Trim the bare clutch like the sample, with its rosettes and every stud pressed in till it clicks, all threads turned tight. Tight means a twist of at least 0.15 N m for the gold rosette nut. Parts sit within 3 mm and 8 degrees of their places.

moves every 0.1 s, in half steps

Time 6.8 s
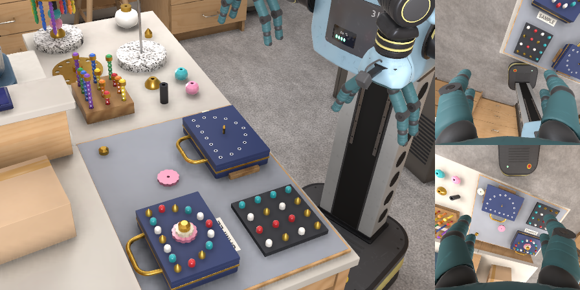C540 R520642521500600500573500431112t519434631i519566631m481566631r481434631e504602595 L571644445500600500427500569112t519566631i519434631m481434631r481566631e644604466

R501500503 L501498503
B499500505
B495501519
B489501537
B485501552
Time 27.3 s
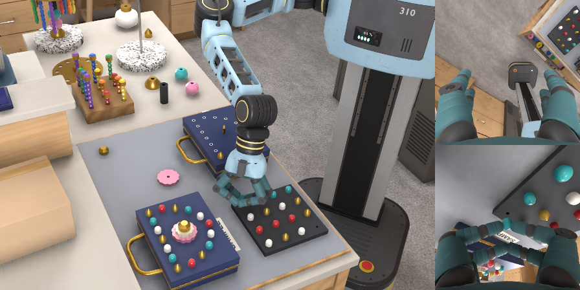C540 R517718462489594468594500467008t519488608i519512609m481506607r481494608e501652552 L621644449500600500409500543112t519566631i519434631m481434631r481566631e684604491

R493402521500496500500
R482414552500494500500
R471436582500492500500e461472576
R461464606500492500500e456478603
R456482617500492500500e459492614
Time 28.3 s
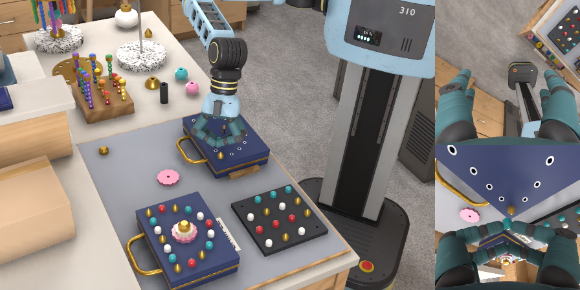C540 R504706494492594466597500476008t519488608i519512609m481506607r481494608e489646587 L621644449500600500409500543112t519566631i519434631m481434631r481566631e684604491

R491544531
R498532512
hold
hold
hold
hold
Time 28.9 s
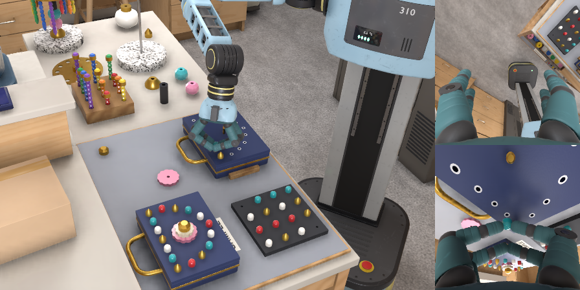C540 R503712498492594467597500476008t519488608i519512609m481506607r481494608e489648590 L621644449500600500410500543112t519566631i519434631m481434631r481566631e683604491

R501504503
R501510503
R501516503
R502518501
R502514501t500503499i500493496
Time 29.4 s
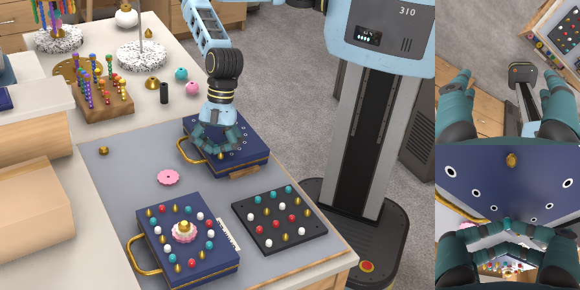C540 R503714498492594467597500476008t519488608i519512609m481506607r481494608e489649590 L621644449500600500409500543112t519566631i519434631m481434631r481566631e683604491

hold
hold
hold
R499500502t500509494i500487490m500489491r500511491
R499498502t500515488i500479480m500481482r500519481
Rt500518483i500476471m500478474r500522473
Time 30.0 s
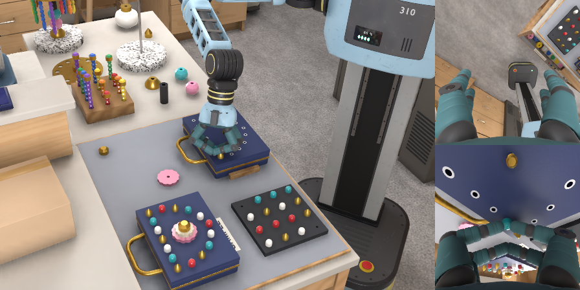C540 R503715498492594467597500476005t519489608i519510608m481505607r481495607e489649590 L621644449500600500409500543112t519566631i519434631m481434631r481566631e683604491

R502500501
R502516501i500476472m500478474r500522473
R502532501t500517485
R501534503i500476473
hold
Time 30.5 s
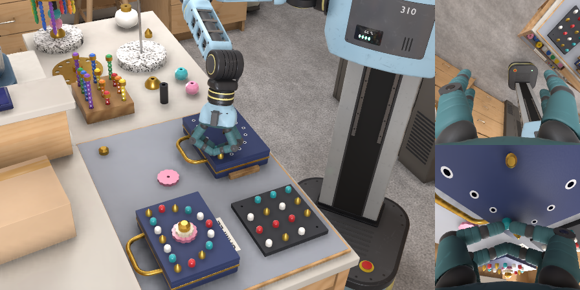C540 R503715498492594467597500476004t519489606i519510607m481504606r481496607e489649589 L621644449500600500410500543112t519566631i519434631m481434631r481566631e683604491

hold
hold
hold
R498530504497500501500
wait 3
R498514504t500509494i500486489m500487488r500513488
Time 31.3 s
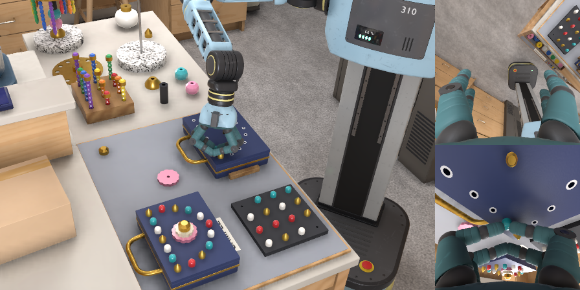C540 R503715498492594468597500477004t519489605i519510606m481504606r481496607e489649589 L622644449500600500409500543112t519566631i519434631m481434631r481566631e683604491

R499498502t500499500i500500501m500499500r500499500
R500476500t500498500i500502500m500502500r500498500
R505452491t500496500i500504500m500504499r500497499
R519442458496502500500t500492501i500508501m500512500r500489500
R537448420497504501500t500495502i500507502m500511501r500489501e508480414
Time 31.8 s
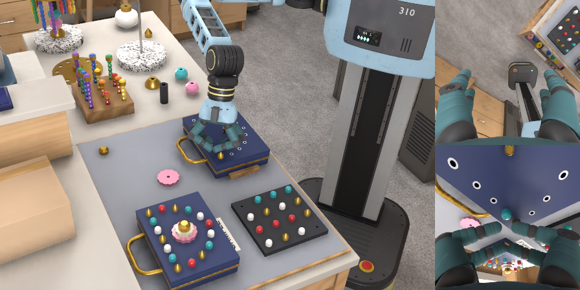C540 R503712497492594467597500476011t519485606i519513606m481508607r481492607e489648588 L621644449500600500410500543112t519566631i519434631m481434631r481566631e683604491

R549468388500506500500m500509502r500491501e518482374
R554484370499508502500r500495501e530484363
R555496367500508500500t500499501i500501501
R555500367497508501500i500501501
R555510371497508501500m500501500
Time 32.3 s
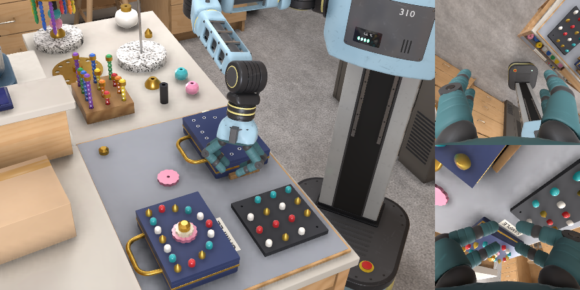C540 R514707471490594468596500471022t519481609i519519608m481519609r481481609e496646561 L621644449500600500409500543112t519566631i519434631m481434631r481566631e683605491

R553530379497508501500
R541558408497506501500
R525580443497506501500
R511582474
R504570493
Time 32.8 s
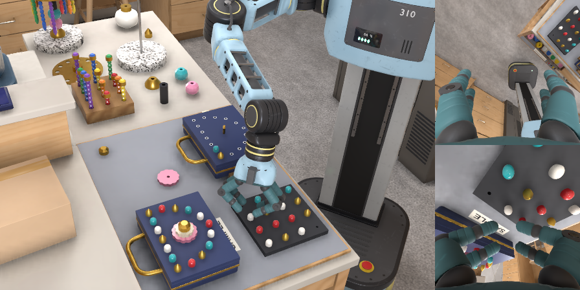C540 R521718453489594469594500467023t519480609i519519609m481519609r481481609e508652544 L621644449500600500410500543112t519566631i519434631m481434631r481566631e683605491

R500546500
hold
hold
hold
hold
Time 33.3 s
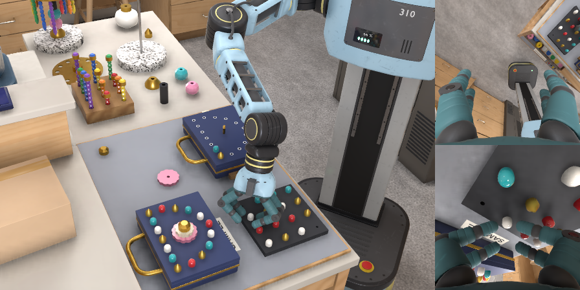C540 R521724453489594468594500467023t519480609i519519609m481519609r481481609e508655543 L621644449500600500409500543112t519566631i519434631m481434631r481566631e683605491

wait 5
R498502504t500505500i500495500m500495500r500505500
R498504504
Rt500505500i500495500m500495500r500505500
Rt500505500i500495500m500495500r500505500
Rt500505500i500495500m500495500r500505500
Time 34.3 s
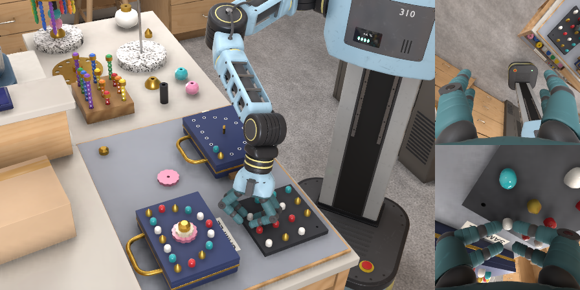C540 R521724453489594468594500467012t519486609i519514609m481514609r481486609e508655543 L621644449500600500409500543112t519566631i519434631m481434631r481566631e683605491

Rt500499500i500501500m500495500r500505500
Rt500499500i500501500m500495500r500505500
Rt500499500m500495500r500505500
Rm500495500r500505500
Rt500501499i500498499m500499499r500501499
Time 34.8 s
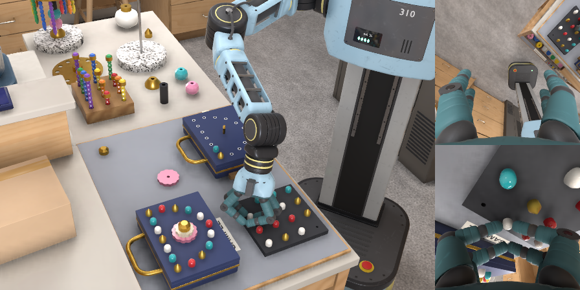C540 R521724453489594468594500467011t519487609i519514609m481507609r481493609e508655543 L621644449500600500409500543112t519566631i519434631m481434631r481566631e683605491

Rt500503499i500496498m500498497r500502497
Rt500504497i500494496m500496495r500504495
R501500503r500505496
Rt500504498i500494497m500495497
R501492503t500502500i500496499m500498499r500503499
R501480503t500501501i500498500m500499500r500501500
R501460503t500501500
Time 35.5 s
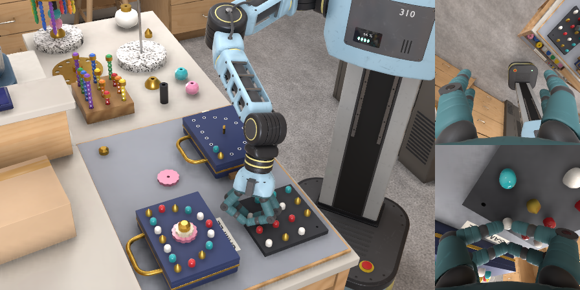C540 R521723453489594468594500467009t519488609i519513609m481506608r481494608e508655543 L621644449500600500410500543112t519566631i519434631m481434631r481566631e683605491

R500436504
R494412515500498500500t500502499i500497498m500498499r500502499
R489398530500496500500
R474412563500494500500i500496498
R463438593500494500500t500503498m500497498r500503498
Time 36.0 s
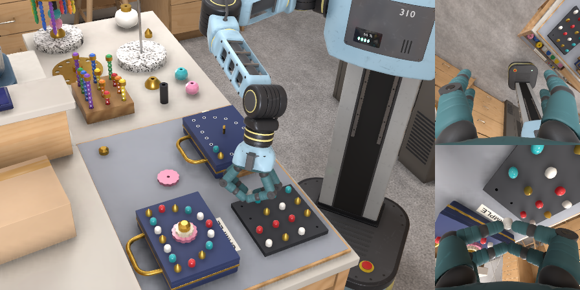C540 R520707457489594467595500468009t519488609i519513609m481507608r481494608e503648549 L621644449500600500409500543112t519566631i519434631m481434631r481566631e683605491

R454468616500494500500i500495497m500496498
R451488626501494498500r500504497
R449498629503494499500t500504498i500494496m500496497r500505497
R449500629503494499500t500504497m500495496r500505496
R449502629503492499500i500493496
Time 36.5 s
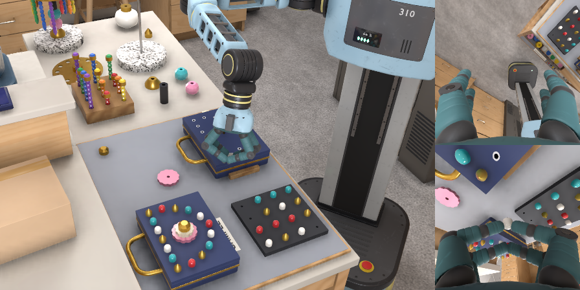C540 R510703479490594466596500472008t519488609i519512609m481506608r481494608e491646573 L621644449500600500409500543112t519566631i519434631m481434631r481566631e683605491

R451504626m500495497
R457516613502494501500t500504498r500505497
R465530594502496501500
R476542564
R488546537t500503498i500494496m500496497r500504497
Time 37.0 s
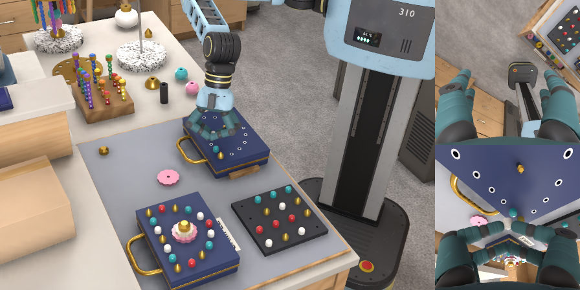C540 R500707503492594466597500476007t519489609i519512609m481506608r481494608e489649596 L621644449500600500409500543112t519566631i519434631m481434631r481566631e683605491

R496534516t500502499i500496498m500498499r500502499
Ri500497498
Rt500502499
hold
hold
R502504501
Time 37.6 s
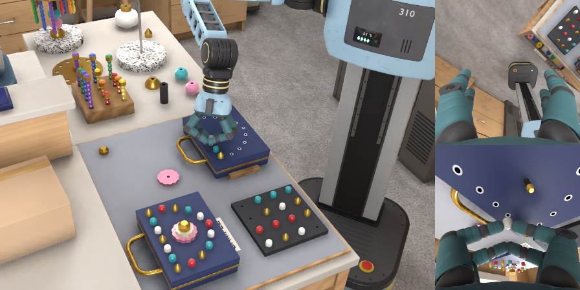C540 R500712504492594467597500477008t519488609i519513609m481506609r481494609e489650597 L621644449500600500409500543112t519566631i519434631m481434631r481566631e683605491

R500508500
R500514500
R502518501
hold
R501508503
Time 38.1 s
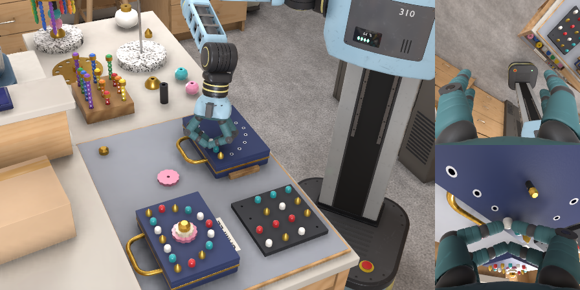C540 R500714504492594467597500476008t519488609i519513609m481506609r481494609e489651597 L621644449500600500409500543112t519566631i519434631m481434631r481566631e683605491

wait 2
R502500501t500503498i500494496m500496497r500505497
Rt500507495i500487491m500490492r500511491
R502498501t500512490i500481483m500483483r500517483
R502500501t500511491i500482484m500484484r500516484
R501516503t500511492i500483485m500484485e498498495
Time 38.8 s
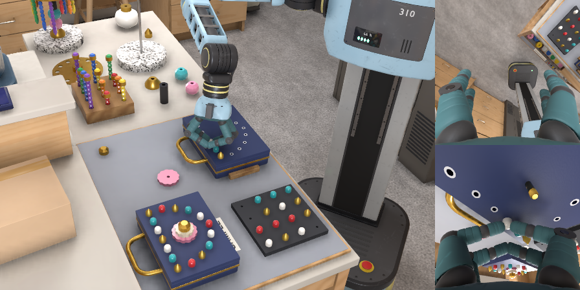C540 R500715504492594467597500476005t519490607i519511608m481505607r481495607e489651597 L621644449500600500409500543112t519566631i519434631m481434631r481566631e683605491

R501532503t500508495i500486489m500488490r500512489e499500493
R501534503t500509495i500486489m500487489r500513489
Rt500511492i500483486m500485485r500515485
Rt500513491i500481484m500482482r500518482
Rt500514490i500480483m500481479r500519479
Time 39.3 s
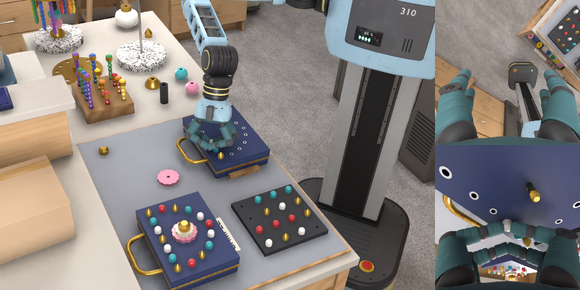C540 R500716504492594467597501477005t518490605i519511605m481505607r481496608e489650596 L622644449500600500409500543112t519566631i519434631m481434631r481566631e683605491

R500526504498500499500t500515488i500478480m500479476r500521475
Rt500517486i500477477m500478473r500522472
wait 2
R500510504t500509494i500486490m500487488r500514488
R501496503t500499500i500499500m500501500r500499500
R501476503t500498500i500502500m500502500r500498500
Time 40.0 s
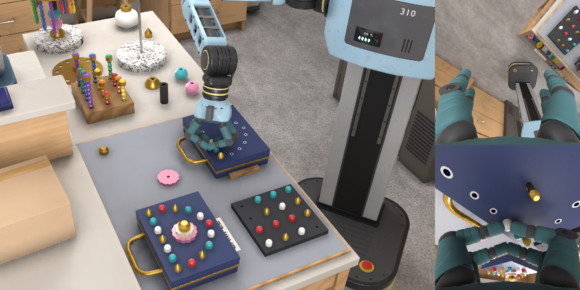C540 R500716504492594468597500477005t518489605i519511605m481505607r481495608e489650596 L621644449500600500409500543112t519566631i519434631m481434631r481566631e683605491

R505456496t500496500i500504500m500504500r500496500
R520444470t500492501i500508501m500511500r500488500
R542446441497504501500t500494502i500507502m500511501
R558464413t500497502i500504503m500509501r500491501
R567482397500506500500e510486377
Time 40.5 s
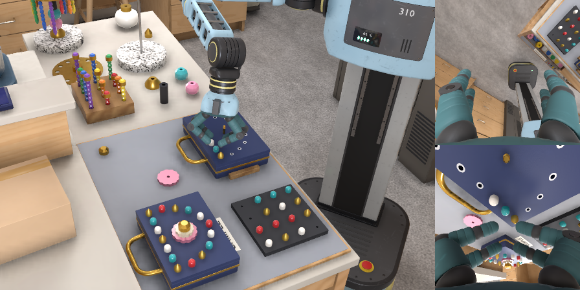C540 R505707497492594467597500475022t518481608i519519608m481517609r481483609e489648588 L621644449500600500410500543112t519566631i519434631m481434631r481566631e683605491

R570494390500506500500e519484372
R573496389498508499500
R574498392497508501500r500499500
R574498392497508501500
R571506393497506501500
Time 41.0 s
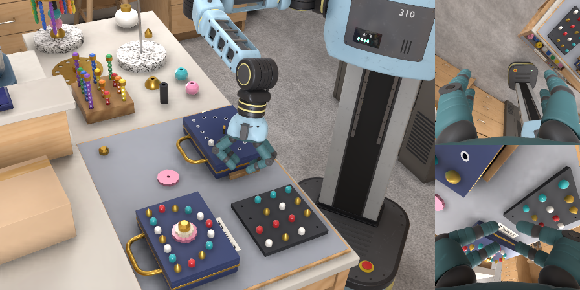C540 R518706476490594468596500471022t518481609i519519609m481519609r481481609e495646562 L621644449500600500410500543112t519566631i519434631m481434631r481566631e683605491

R567518397498506499500
R554538417498506499500
R538556443
R522562471
R508556488
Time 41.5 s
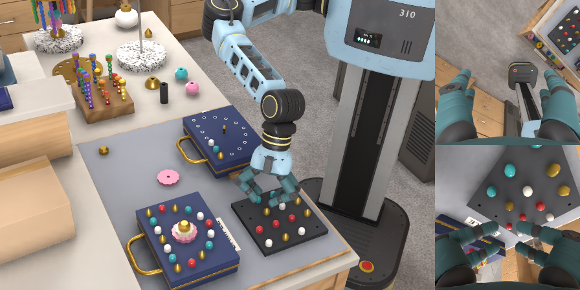C540 R530713458489594469594500467022t518481609i519519609m481519609r481481609e506650545 L621644449500600500410500543112t519566631i519434631m481434631r481566631e683605491

R503538499
hold
hold
hold
R499500502
hold
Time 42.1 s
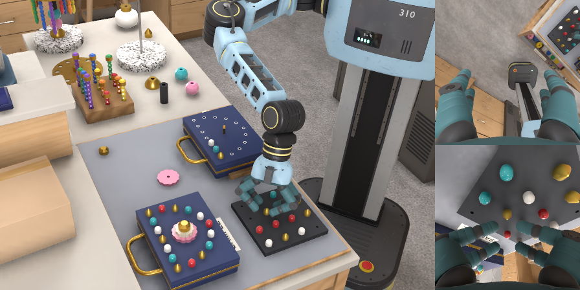C540 R530719457489594468594500467022t518481609i519519609m481519609r481481609e507653545 L621644449500600500409500543112t519566631i519434631m481434631r481566631e683605491

R499506502t500504500i500495500m500495500r500505500
R499518502
R499524502t500505500i500495500m500495500r500505500
R500522500t500505500i500495500m500495500r500505500
R500514500499500502500t500504500i500495500m500495500r500505500
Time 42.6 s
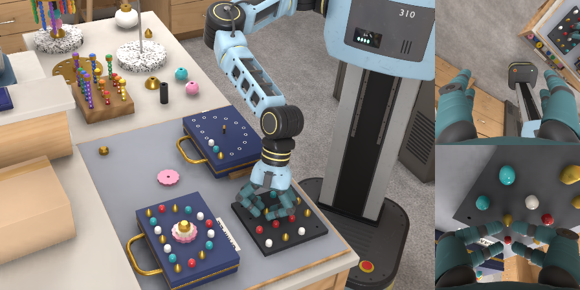C540 R530723457489594468594499467009t518488609i519513609m481513609r481487609e507654544 L621644449500600500409500543112t519566631i519434631m481434631r481566631e683605491

Rt500505500i500495500m500495500r500505500
Rt500505500i500495500m500495500r500505500
Rt500499500i500501500m500495500r500505500
Rm500495500r500505500
Rt500502499i500497498m500499499r500501499
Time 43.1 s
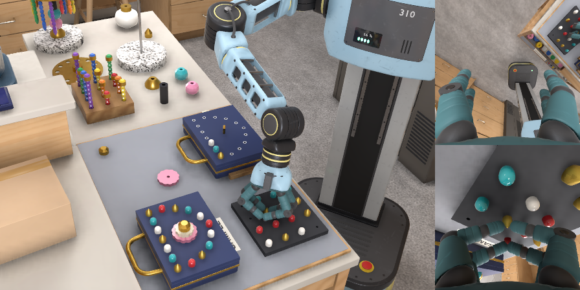C540 R530723457489594468594500467006t518489609i519511609m481506609r481493610e508655544 L621644449500600500409500543112t519566631i519434631m481434631r481566631e683605491

Rt500504498i500494497m500498497r500502497
Ri500495498
Rt500503499
hold
R499492502
R499478502
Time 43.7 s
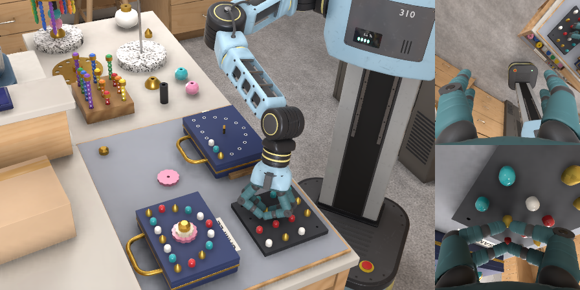C540 R530723457488594468594500467004t518490609i519510609m481506608r481493608e508655544 L621644449500600500409500543112t519566631i519434631m481434631r481566631e683605491

R498450504
R499420506t500503498i500495497r500502498e492462507
R489404521500498500500m500499499r500502499e482452522
R475406548500496500500i500496497r500501499
R455428578500494500500i500495497m500498499r500502499
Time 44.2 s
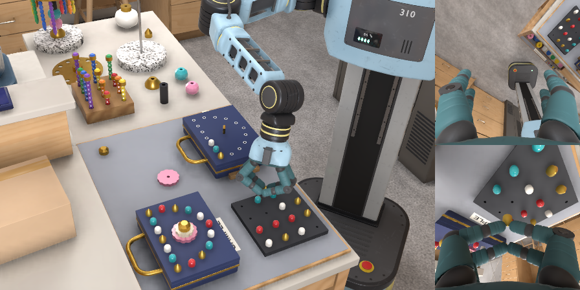C540 R528707461489594467595500468004t519490609i519510609m481507608r481493608e504647548 L621644449500600500409500543112t519566631i519434631m481434631r481566631e683605491

R440456599500494500500
R433482612503494499500t500504497i500494496m500497498r500503498
R431494617503494499500i500493496m500496498r500504498
R430500619503494499500i500493495m500496497r500504497
R430500619502494501500
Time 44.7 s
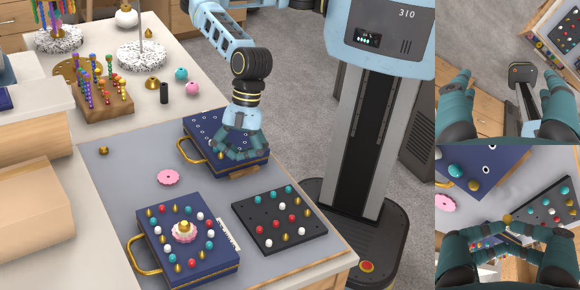C540 R514703483490594466596500472004t519490609i519510609m481506607r481494608e492646571 L621644449500600500409500543112t519566631i519434631m481434631r481566631e683605491

R430500619502494501500
R431500620503494499500
R435506613501494498500
R443518601
R456530576
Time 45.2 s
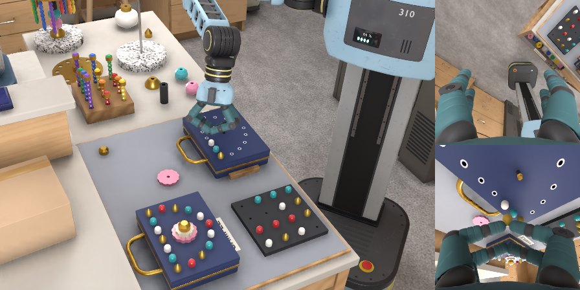C540 R500705506492594466597499476004t519490609i519510609m481506607r481494607e489649598 L621644449500600500409500543112t519566631i519434631m481434631r481566631e683605491

R473538549502498501500i500494496m500497498r500503498
R487534525t500503498i500496497m500499499r500501499
R496524512t500502499i500496498m500499500
R500510504r500501500
Rm500499500
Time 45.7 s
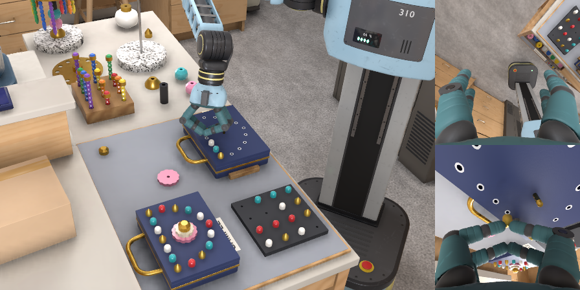C540 R497710510492594466597500477004t519490609i519510610m481507608r481493608e490650604 L621644449500600500409500543112t519566631i519434631m481434631r481566631e683605491

hold
hold
R500502500
R501508498
R500514500
R502518501
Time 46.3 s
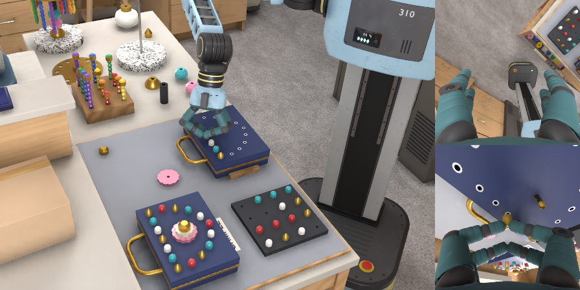C540 R497712510492594467597500477004t519490609i519510610m481507608r481493608e490650604 L621644449500600500409500543112t519566631i519434631m481434631r481566631e683605491

R502514501
hold
hold
Ri500496497m500499499
hold
Rm500498499
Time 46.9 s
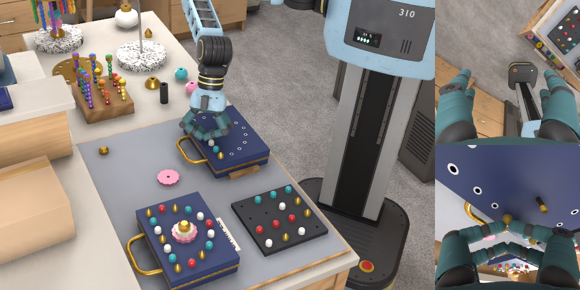C540 R497713510492594467597500477004t519490609i519510610m481507608r481493608e490651603 L621644449500600500409500543112t519566631i519434631m481434631r481566631e683605491

Rt500506496i500490493m500493495r500507495
R501498503t500511491i500483485m500486487r500514487
Rt500515486i500478477m500482480r500519480
R501496503i500478476m500482481
R502508501t500514488i500480480m500485486r500515485
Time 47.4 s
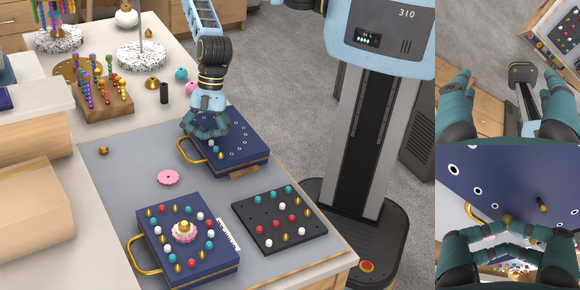C540 R497713510492594467597500477003t519491609i519510610m481505606r481495607e490651604 L621644449500600500409500543112t519566631i519434631m481434631r481566631e683605491

R502530501t500511492i500483485m500488491r500512490
R501540503t500510493i500484487m500490492r500511491
R503540504t500512491i500482484m500487489r500513488
Rt500514489i500480482m500485485r500516485
Rt500516488i500478480m500483482r500518481
